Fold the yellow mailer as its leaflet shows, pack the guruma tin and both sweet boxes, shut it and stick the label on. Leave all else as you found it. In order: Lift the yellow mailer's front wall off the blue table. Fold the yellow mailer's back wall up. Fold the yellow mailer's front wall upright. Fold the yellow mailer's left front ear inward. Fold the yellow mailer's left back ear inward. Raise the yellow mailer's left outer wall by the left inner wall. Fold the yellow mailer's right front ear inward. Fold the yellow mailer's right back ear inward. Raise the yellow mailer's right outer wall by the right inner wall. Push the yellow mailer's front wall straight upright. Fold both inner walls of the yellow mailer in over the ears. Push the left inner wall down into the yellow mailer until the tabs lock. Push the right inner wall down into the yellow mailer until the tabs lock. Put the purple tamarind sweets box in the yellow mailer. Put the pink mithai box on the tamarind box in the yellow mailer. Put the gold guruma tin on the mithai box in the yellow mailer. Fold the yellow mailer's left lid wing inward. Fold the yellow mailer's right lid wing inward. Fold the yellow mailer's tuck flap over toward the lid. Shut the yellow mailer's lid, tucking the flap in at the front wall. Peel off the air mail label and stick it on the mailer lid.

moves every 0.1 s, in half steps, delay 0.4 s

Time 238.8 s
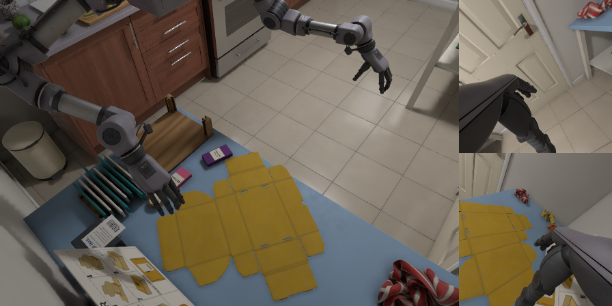C551 R442685363500600500576500435096t515488623i526605624m505606625r484606622l460602603e352609409 L625703494500600500424500565096t515512623i526395624m505394625r484394622l460398603e534652543

hold
Lm500502500
Lm500519499r501511501l500502501
Lm500544485r504542494l505524507
Lm500554462r505562467l511553495
Li500501500m500539457r503548448l512559467
Lm500516471r501520459l507536454
Lm500504488r500503478l501508467
Li500499500m500501494r500500492l499498486
Lm500500495l500499494
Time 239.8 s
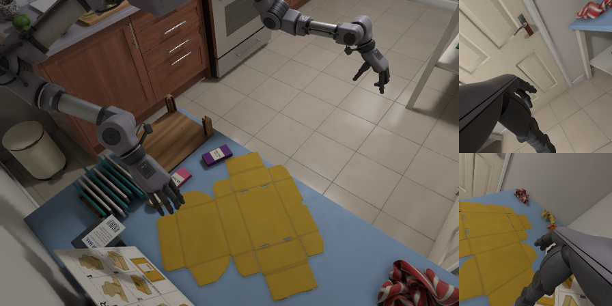C551 R442685363500600500576500435096t515488623i526605624m505606625r484606622l460602603e352609409 L625703494500600500424500565079t515512623i526395624m505441608r488440612l467428609e534652543

Rt507504501i500503499m500501500
Rt537527501i501509496m500509499r500504499
Rt557557487i503525486m500522495r499514495l499505497
Rt548581466i504532477m500538483r497528485l498510493
Rt508585454i503529476m500534480r497530480l496516486
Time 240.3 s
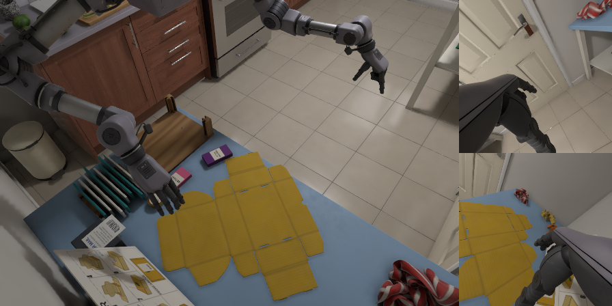C551 R442685363500600500576500435096t515488623i526605624m505606625r484606622l460602603e352609409 L625703494500600500424500565071t515512623i526395624m505457575r489460567l473462561e534652543

Rt484558465i502514486m500520484l496516484
Rt480528484i500503497m500508492r499509492l498507493
Rt488508497i499495506m500501499l499503497
Rt496493506i497473522m500479515r501489509l500499501
Rt492479512i494441528m500425519r505448521l505477513
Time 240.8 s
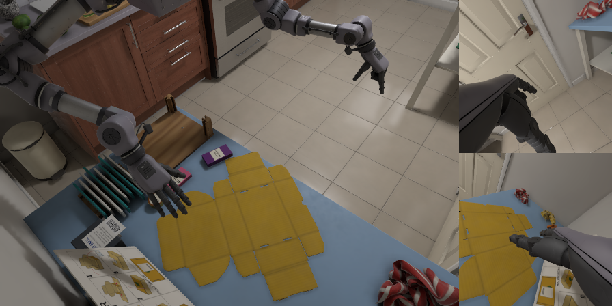C551 R442685363500600500576500435053t580573592i530637604m505645610r481634608l458612596e352609409 L625703494500600500424500565071t515512623i526395625m505457574r489460567l473462560e534652543

Rt483465511i492421518m500400483r508409498l514436508
Rt470457501i494438503m500424454r507417457l515427478
Rt472465494m500470456r503455451l510451457
Rt481478493i499489497l503483468
Rt491491495m500499494r500499492
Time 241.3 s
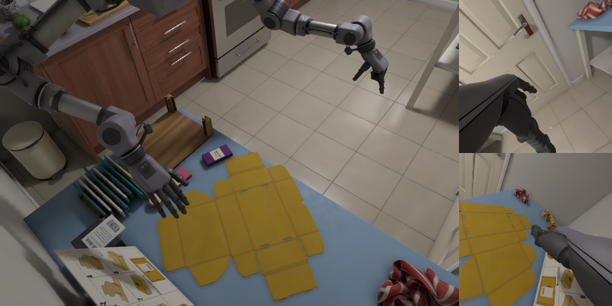C551 R442685363500600500576500435007t557593583i526611622m505619623r482622614l458612595e352609409 L625703494500600500424500565071t515512623i526395625m505457574r489460567l473462560e534652543

Rt492495496r500500495l500500495
Rt492497495i501509503r500501496l500500496 E510502
Rt492496496 E534506
Rt493497495 E568513
Rt493496497i501512505 E599519
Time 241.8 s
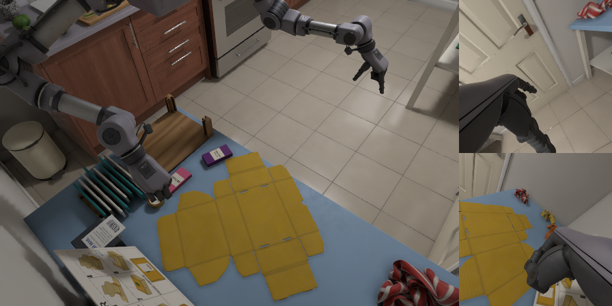C551 R442685363500600500576500435000t530547586i520539621m505544575r489539570l473537564e352609409 L625703494500600500424500565071t515512623i526395625m505457574r489460567l473462560e534652543

Ri501513505 E618522
Rt493496497i501513505 E621523
E606520
Ri501514505 E575514
Rt494496496
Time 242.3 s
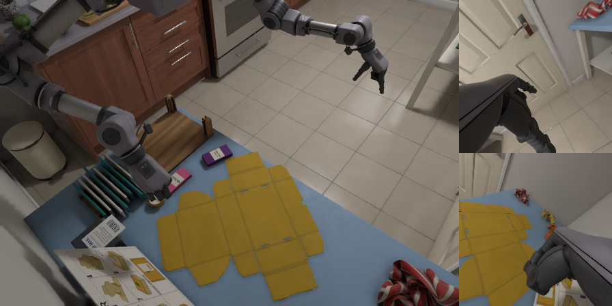C551 R442685363500600500576500435000t530545585i520537620m505543574r489540566l473537560e352609409 L625703494500600500424500565071t515512623i526395625m505457574r489460567l473462560e534652543

Ri501515506
Rt494497497
Rt495498496
Rt498500498i500503500
Rt498500498i500501500
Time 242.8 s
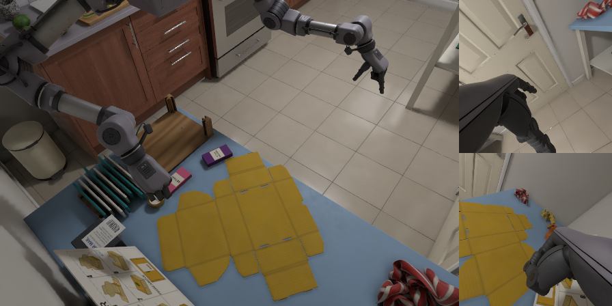C551 R442685363500600500576500435000t530544585i520537620m505543574r489540566l473537560e352609409 L625703494500600500424500565071t515512623i526395625m505457574r489460567l473462560e534652543

Rt498501499i500501500
R500496500i500502500e500496500 L500496500
R500482500t499501499e500482500 L500482500e500482500
R500466500i500503501e500466500 L500466500e500466500
R500460500i500502501e500460503 L500460500e500458500
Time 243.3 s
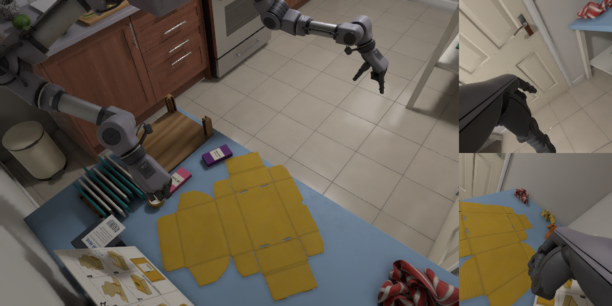C551 R442685363500600500576500435000t523542581i520547624m505543574r489540566l473537560e352609409 L625703494500600500424500565071t515512623i526395625m505457574r489460567l473462560e534652543

R498466501t500501499e500468503 L500468500e500464500
R498480501i500502501e498480501 L500480500e500478500
Rt499501500
L500500500
hold
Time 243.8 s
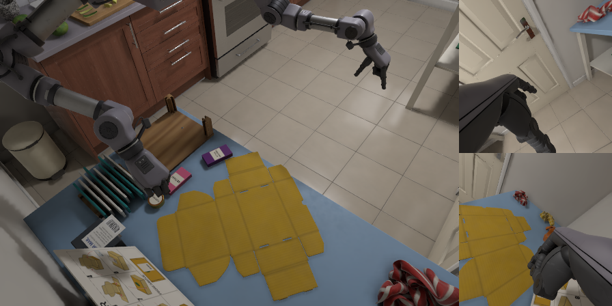C551 R442679363500600500576500435000t522543581i520545624m505543574r489540566l473537560e352603409 L625696494500600500424500565071t515512623i526395625m505457574r489460567l473462560e534646544

hold
R518512506497496497500 L475506495497508500500t500498501i500502501
R540524516498490494500 L451516489496518498500t500495501i499505501
R553530528498488491500 L444522493497520500500t500492501i499508501
R558530524495486491500 L437522485494522500500t500490501i499509500
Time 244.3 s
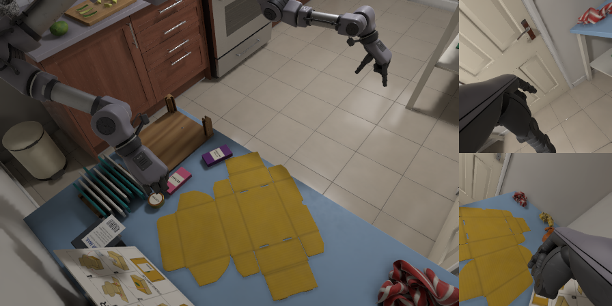C551 R442677364500600500576500435000t521544581i520547624m505543574r489540566l473537560e352600409 L625694494500600500424500565071t515512623i526395625m505457574r489460567l473462560e534643543

R573542532495482488500 L415530481492530499500t500489501i499509500
R586550539494480487500 L401536480492536499500i499510495
R589550539494480487500 L398534477492536499500i499510491
R591550538494478487500 L397534475492536499500t500498496i500510487
R589552539494478487500 L395538477492538499500t500495491i500504493
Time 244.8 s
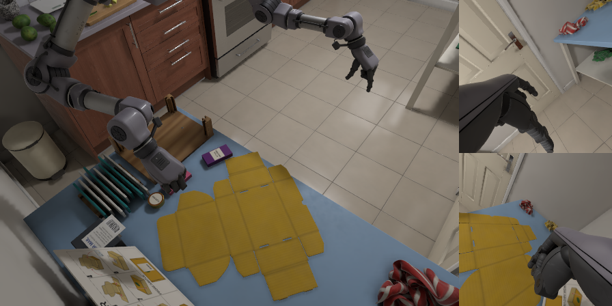C551 R454684369507600498582493443000t521544581i520547624m505543574r489540566l473537560e361629427 L610699490501600496437504578057t515503625i525406626m505457574r489460567l473462560e526648548

R588552538495480485500 L397536478492538499500t500492488i500504494
R591552541494478484500 L393536477490538501500t500491486
R585550537494478487500 L398536477490536501500t500495500i500505497r500500499
R588552538494480487500 L397538475492538499500t500502502i500500499
R588552538495480485500 L398534477492538499500t500499497
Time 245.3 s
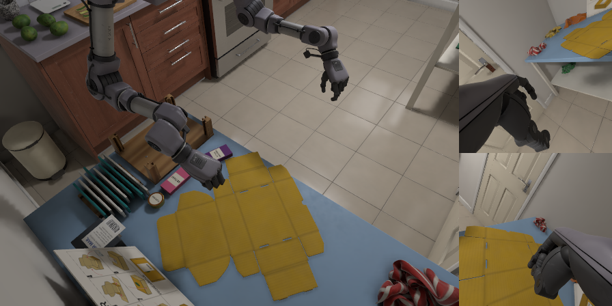C551 R480698380520598495590479462000t521544581i520547624m505543574r489540566l473537560e389652447 L582709484500599488468511594038t515492619i524420613m505457574r489460567l473462560e510654554

R589552539494478484500 L395536477490538501500t501493496i500505498m500500499r500500499l500500499
R590552536493478485500 L397536475490536501500t500501499i500499500m500500501r500500501l500500499
R590554536494478487500 L397536475492536499500t500500498i500499501m500500501r500500501l500500501
R571542531495482488500 L398536477492538499500i500497501l500500501
R537522515 L395538477492538499500
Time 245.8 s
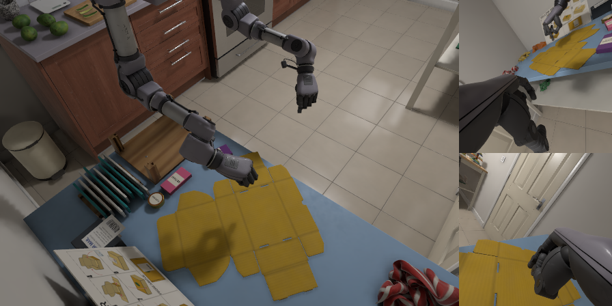C551 R505713391535594496592465481000t521544581i520547624m505543574r489540566l473537560e412657453 L553718477496598481502519598030t516485612i524423610m505457574r489460566l473462560e495656553

L412530481493532498500
R496500498 L454514490497516500500
R500500500 L490504498
hold
hold
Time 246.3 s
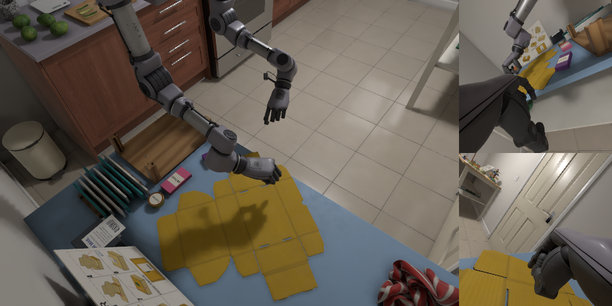C551 R523723398544590498590456496000t521544581i520547624m505543574r489540566l473537560e429655449 L525728470490596475536527589029t516484609i524423610m505457575r489460566l473462560e482657546

B500501499
B502504494
B504509487
B506514478
B508519470
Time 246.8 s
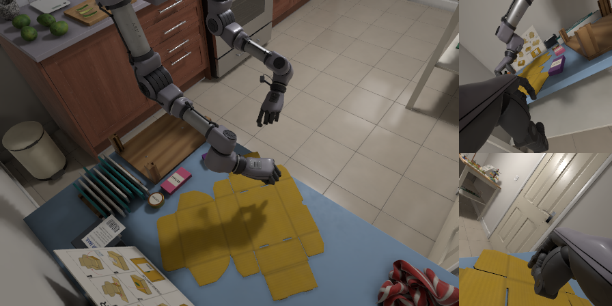C551 R523723398544590498590456496000t521544581i520547624m505543574r489540566l473537560e429655449 L521729469489596475539527588029t516484609i524423610m505457575r489460566l473462560e480657544

B511524462
B513529456
B515532450
B517536444
B519540438
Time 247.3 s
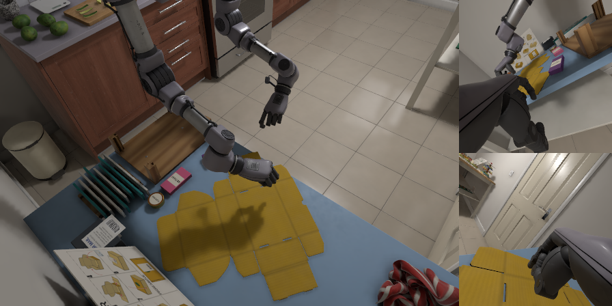C551 R521723396543590495589456489000t521544581i520547624m505543574r489540566l473537560e430655453 L525730467487596476546527584029t516484609i524423610m505457575r489460566l473462560e487657544

B521543433
B522545428
B523547425
B524549423
B525551421
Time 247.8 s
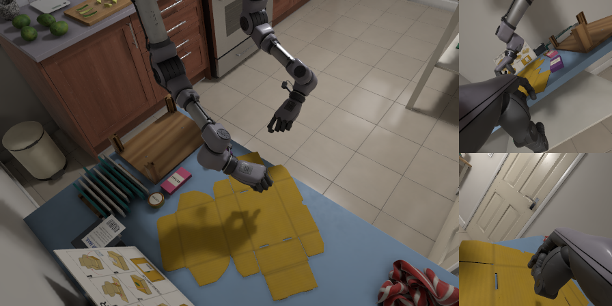C551 R515723390541590486585456470000t521544581i520547624m505543574r489540566l473537560e438655464 L534729458482596479563527573029t516484609i524423610m505457575r489460566l473462560e513657542

B526552418
B526551418
B526551420
B526551420
B525550421
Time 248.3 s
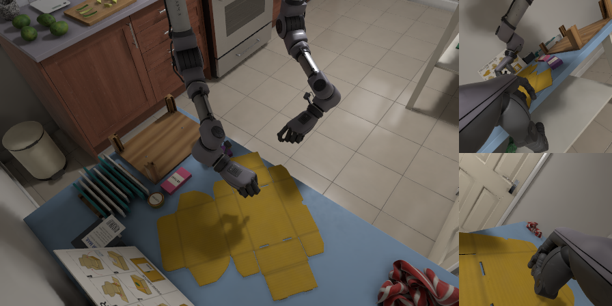C551 R506723383535590474572456447000t521544581i520547624m505543574r489540566l473537560e454655477 L544729444477596485582527551029t516484609i524423610m505457575r489460566l473462560e547657530

B523547424
B522545428
B521543433
B519540437
B517537442
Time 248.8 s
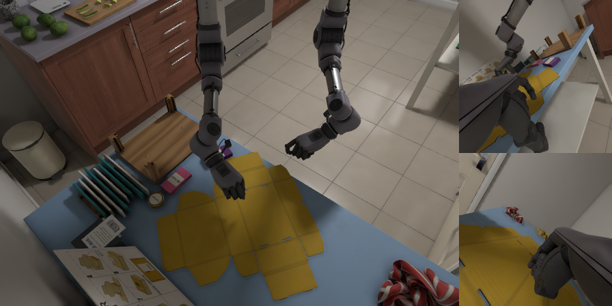C551 R494723380526590464553456427000t521544581i520547624m505543574r489540566l473537560e473655485 L549729426474596493593527524029t516484609i524423610m505457575r489460566l473462560e578657507

B515533450
B513528456
B511524462
B509519470
B507515477
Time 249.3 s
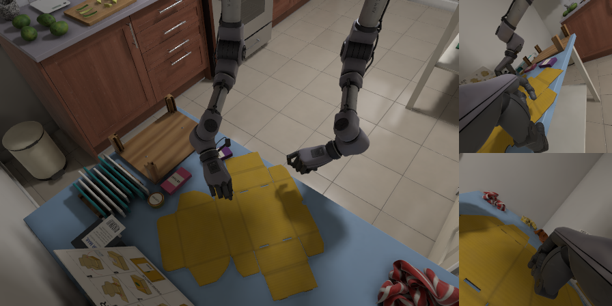C551 R484723380516590459533456417000t521544581i520547624m505543574r489540566l473537560e490655487 L548729411473596500596527500029t516484609i524423610m505457575r489460566l473462560e598657482

B504511484
B501505493
hold
hold
hold
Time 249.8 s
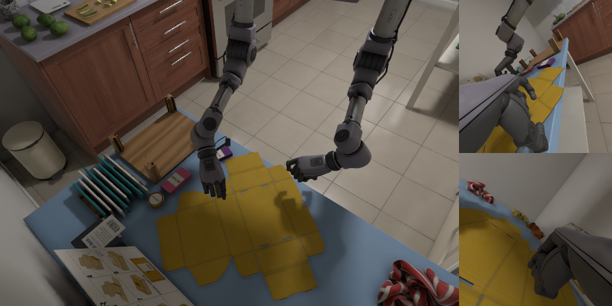C551 R479723381511590458523456413000t521544581i520547624m505543574r489540566l473537560e499655486 L547729404473596503596527488029t516484609i524423610m505457575r489460566l473462560e605657466

hold
hold
R492530501 L491510500
R486560502 L484522498
R485554500 L479524496
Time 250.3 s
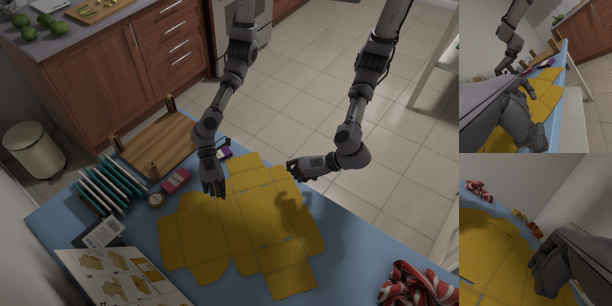C551 R479723381511590458522456413000t521544581i520547624m505543574r489540566l473537560e500655487 L547729404473596503595527488029t516484609i524423610m505457575r489460566l473462560e606657465

R491538500 L483522497500502500500
R498530501 L491514500
R498524501
R498520501
R500518500
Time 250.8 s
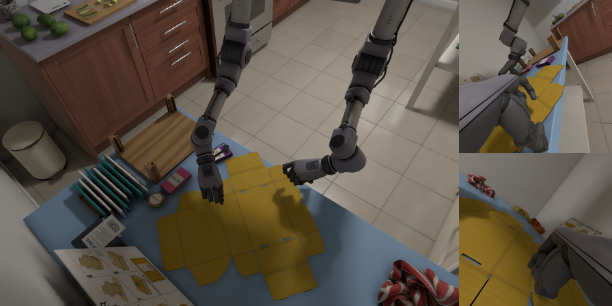C551 R477733381511590457522456413000t521544581i520547624m505543574r489540566l473537560e495653481 L543734403473596503595527488029t516484609i524423610m505457575r489460566l473462560e603657463

R500518504
Ri500502501
hold
Ri500503501 L500500500
hold
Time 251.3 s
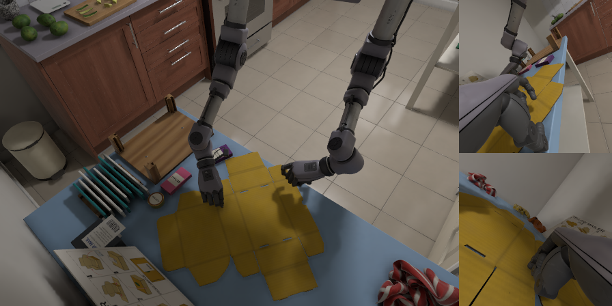C551 R477737381512589457522455413000t521544581i520545624m505543574r489540566l473537560e490650476 L543735403473596504595527487029t516484609i524423610m505457575r489460566l473462560e602656461

Ri500504501 L495504498
Ri500503501 L488510497
Ri500504502 L485512496
R501520506i500505502 L488512497
R503520507i500504502 L490510498
R506518508 L492506497
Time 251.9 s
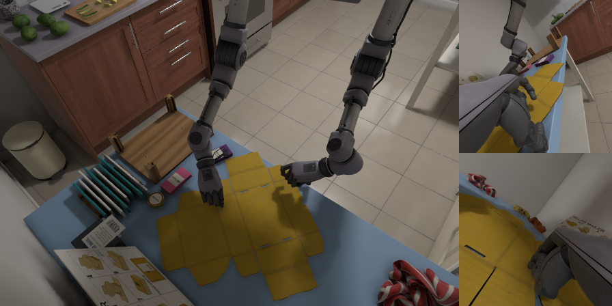C551 R477736381513589457522455414000t521544581i520546624m505543574r489540566l473537560e490651476 L542736403473596504595527487029t516484609i524423610m505457575r489460566l473462560e601657461

R509518509 L492504497
R511520510 L488502497
Ri500504501 L486500498t498500500
L487500499t496499500
Ri500505502 L489496500t495498500
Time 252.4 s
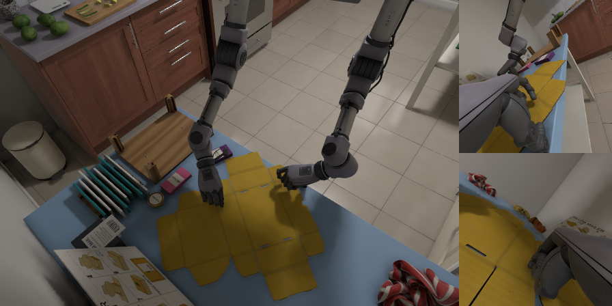C551 R476737381512589456522455414000t521544581i520547624m505543574r489540566l473537560e490651476 L539738402473596504595527487029t517484608i524423610m505457575r489460566l473462560e599656458

Ri500502501 L491492500t495497500
Ri500506502 L491486500t495496499
Ri500502501 L492480497t495495498
R512518508i500503501 L491474495t495494498
L489470496t495493497
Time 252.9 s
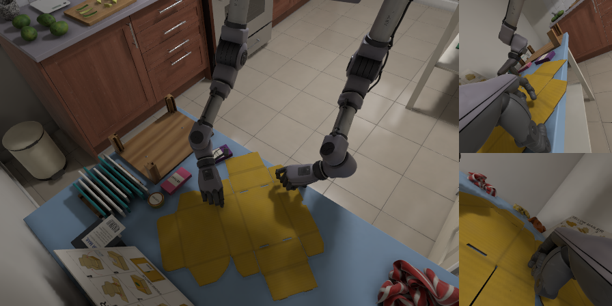C551 R476737382511589456522455414000t521544581i520548625m505543574r489540566l473537560e491651477 L538738402474597504596526487032t518487609i524423610m505457575r489460566l473462560e598656458

Ri500501500 L487466495
Ri500501500 L485464496500500504500t495492497
Ri500497499 L482458495501502506500t496492497
Ri500499500 L482454493500504511500t496492497
L480448494501506517500t496492497
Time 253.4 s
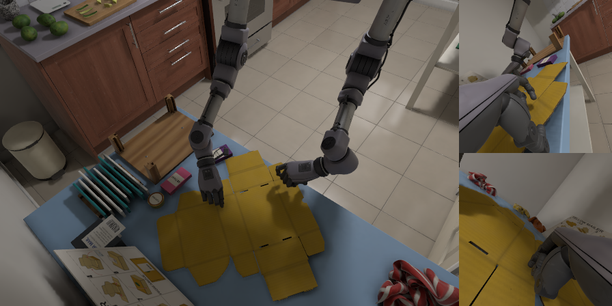C551 R476737382511589456522455414000t521544581i521549625m505543574r489540566l473537560e491651477 L538733402474596504596526488032t516487610i524423610m505457575r489460566l473462560e598656461

Ri500499499 L478446494503508521500
Ri500500499 L473442492505508522500
Ri500499499 L473442492505508522500t497497499
L480442494505510522500t502504502
Ri500496499 L477442493506510524500t503505502
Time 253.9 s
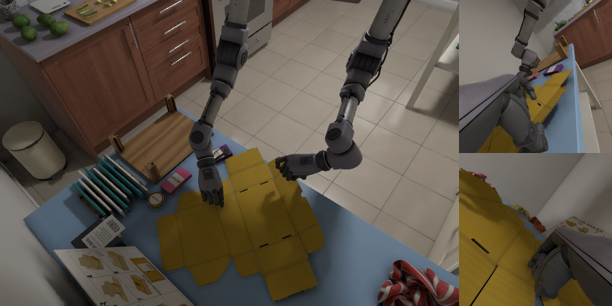C551 R476737382511589456522455414000t521544581i520548625m505543574r489540566l473537560e491651477 L536721401466594505593534485028t515483608i524423610m505457575r489460566l473462560e599656463

Ri500495498 L472442491507508525500t503504502
Ri500494498 L469446490506508524500
Ri499494497 L465448489506510524500t501501500
Ri500497499 L462450488508510523500
Ri500495498 L459456487508508523500
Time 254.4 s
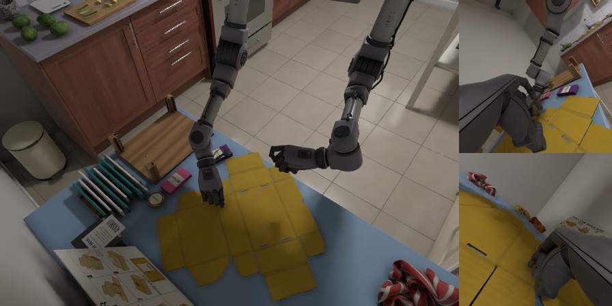C551 R477737381511589456522455414000t521544581i520548624m505543574r489540566l473537560e491651477 L527704399448584513582554480028t514483608i524423610m505457575r489460566l473462560e599656458

L457460486509508525500
Ri499493497 L454462485509508525500
Ri499492496 L453464482508508523500
Ri499491496 L451470482510510522500
L447476484509508520500
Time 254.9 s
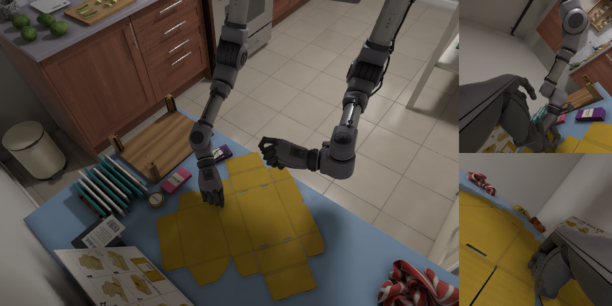C551 R477736381511589456522455414000t521544581i520547624m505543574r489540566l473537560e491651477 L515689395432570522566572478029t515484608i524423610m505457575r489460566l473462560e596655448

Ri499491496 L443482484506506515500
Ri499489495 L438488484503504507500
Ri499488494 L442492482501500502500
L446498487
R509520516i499489494 L451502489500500500500
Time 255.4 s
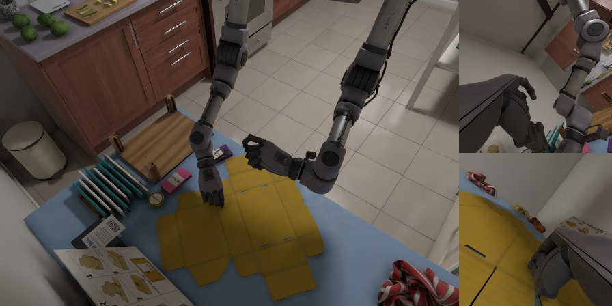C551 R477736381511589456522455414000t521544581i520545624m505543574r489540566l473537560e491651477 L500680390421552533548585480029t515484608i524423610m505457575r489460566l473462560e587650434

Ri499488494 L461504491
Ri499488494 L479504496
hold
Ri499490495
Ri499491495
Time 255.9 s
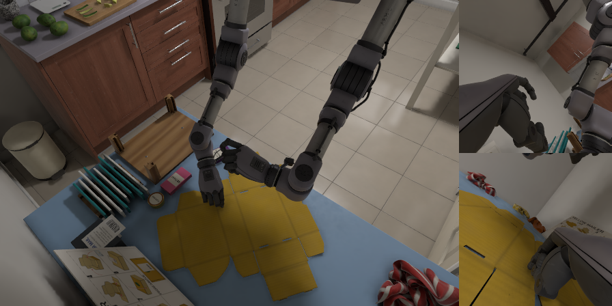C551 R477736380511589456522455414000t521544581i520544623m505543574r489540566l473537560e491651477 L484678385420549535545587480029t515484608i524423610m505457575r489460566l473462560e574639420

Ri499492495
Ri499492496
Ri499489495 L504504505
L505504507
Ri499491495 L505504507
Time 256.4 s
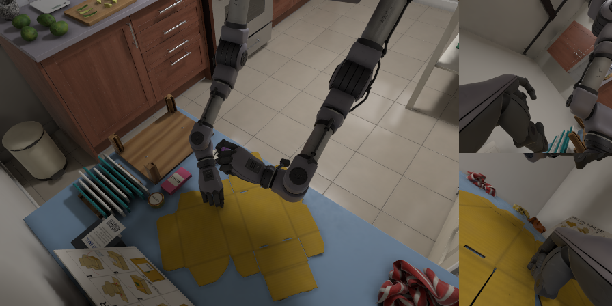C551 R477736380511589456522455414000t521544581i520544623m505543574r489540566l473537560e491651477 L482678385420550535545587480029t515484608i524423610m505457575r489460566l473462560e572636416

Ri499490495
Ri499493496
Ri500494497
Ri499493496 L513510505500498496500
L543534514496494486500
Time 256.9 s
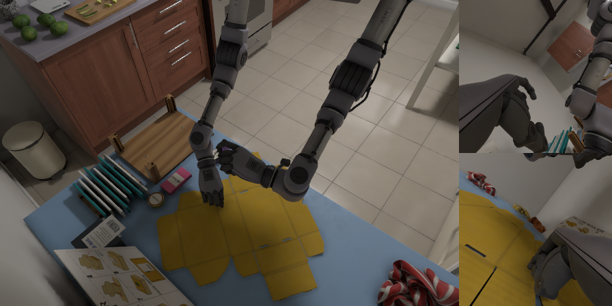C551 R477737381511589456522455414000t521543581i520544623m505543574r489540566l473537560e491651477 L482679385421550535546587480029t515484608i524423610m505457575r489460566l473462560e572636417

Ri499493496 L570558526494492476500
L582566532494490472500
Ri499493497 L580564528492490473500
Ri499493497 L581566530492490473500
Ri499492496 L578564529492490473500
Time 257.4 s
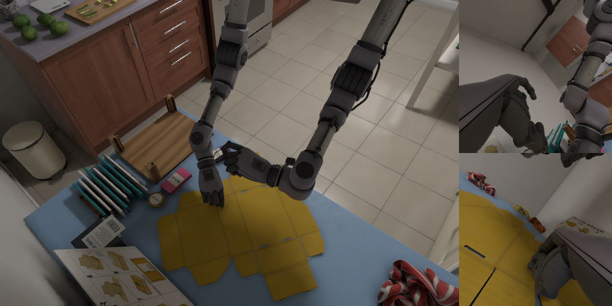C551 R477736380511589456522455414000t521544581i520544623m505543574r489540566l473537560e491651477 L488684387423556531552583479029t515484608i524423610m505457575r489460566l473462560e575641422

Ri499490495 L578564527492490473500
Ri499489495 L578566527492492473500
L580566528492492473500
Ri499489495 L580566528492490473500
L579566531493490470500
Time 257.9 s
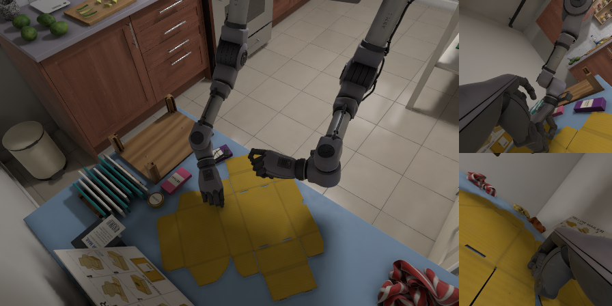C551 R477736381511589456522455414000t521544581i520545624m505543574r489540566l473537560e491651477 L511702394439576520574564480029t515484608i524423610m505457575r489460566l473462560e589653443

L578564529492490471500
Ri499489494 L578566527492490473500
L568562525494492476500
Ri499490495 L533544516496496486500
L504528505
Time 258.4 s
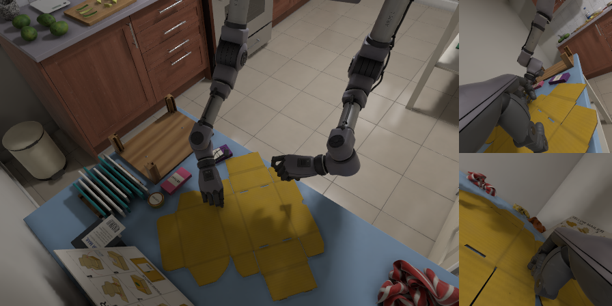C551 R477737381511589456522455414000t521543581i520544623m505543574r489540566l473537560e491651477 L533720400460591509590541484029t515484608i524423610m505457575r489460566l473462560e599656457

Ri499491495 L494522501
Ri499492496 L495520502
hold
Ri499493496
L502502504
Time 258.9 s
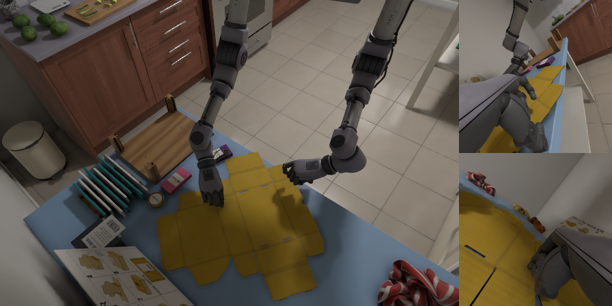C551 R477736380511589456522455414000t521544581i520544623m505543574r489540566l473537560e491651477 L543733403472596504595528487029t515484608i524423610m505457575r489460566l473462560e603657463

hold
hold
hold
hold
Ri499491496 L504500505
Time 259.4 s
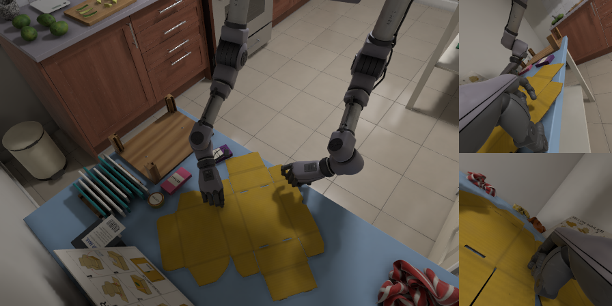C551 R477736381511589456522455414000t521544581i520545623m505543574r489540566l473537560e491651477 L542735403472596504595528487029t515484608i524423610m505457575r489460566l473462560e602657461

hold
Ri499490495
Ri499489494
L502500504
Ri499490495
L497506503
L494512501
L489512500
L488512499
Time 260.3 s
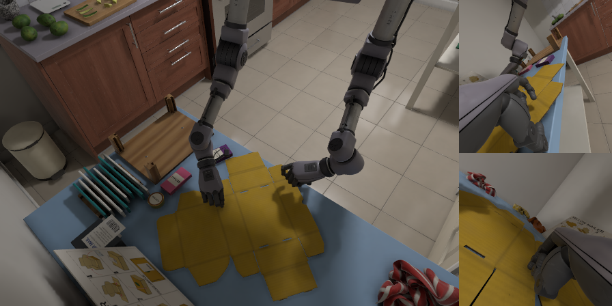C551 R477736380511589456522455414000t521544581i520544623m505543574r489540566l473537560e491651477 L542735403472596503595528487029t515484608i524423610m505457575r489460566l473462560e602657461

L491512500
L496510502
L495506502
L494502501
L494498501
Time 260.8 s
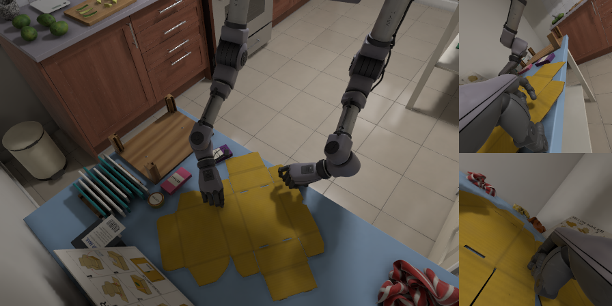C551 R477736380511589456522455414000t521544581i520544623m505543574r489540566l473537560e491651477 L540737402472596504595528487029t515484608i524423610m505457575r489460566l473462560e600656459

L495492502
L493488503
L492486501t498499500
L492482501t498498500
L489476500
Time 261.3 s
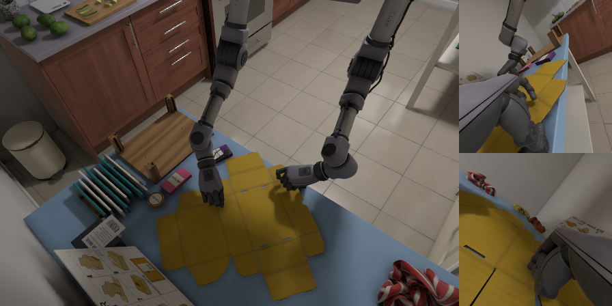C551 R477736380511589456522455414000t521544581i520544623m505543574r489540566l473537560e491651477 L538738402472596504595528487030t517485608i524423610m505457575r489460566l473462560e598656457

L489472500t497497499
L487468499t497496499
L484462498502502504500
L481460497501502506500
L484470498501502506500t496495499
